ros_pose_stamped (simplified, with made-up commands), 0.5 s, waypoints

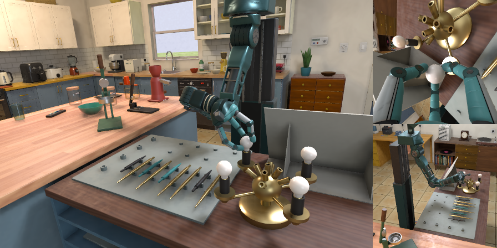R 490 134 172, -4 64 -77, -22 -75 -62, 35, tips 0 -25 152, 23 13 152, -23 13 153. Base. Camera 1202 335 481, -82 -48 -31, -49 87 -6
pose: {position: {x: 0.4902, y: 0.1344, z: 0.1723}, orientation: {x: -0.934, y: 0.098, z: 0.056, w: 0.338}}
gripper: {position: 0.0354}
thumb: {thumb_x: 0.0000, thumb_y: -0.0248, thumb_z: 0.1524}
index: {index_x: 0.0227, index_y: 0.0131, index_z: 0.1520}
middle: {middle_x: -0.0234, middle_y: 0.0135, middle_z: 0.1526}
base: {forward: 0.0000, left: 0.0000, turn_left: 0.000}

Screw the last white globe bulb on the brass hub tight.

pose: {position: {x: 0.4870, y: 0.1337, z: 0.1720}, orientation: {x: -0.808, y: 0.481, z: -0.089, w: 0.329}}
gripper: {position: 0.0204}
thumb: {thumb_x: 0.0000, thumb_y: -0.0137, thumb_z: 0.1481}
index: {index_x: 0.0094, index_y: 0.0055, index_z: 0.1459}
middle: {middle_x: -0.0085, middle_y: 0.0052, middle_z: 0.1464}
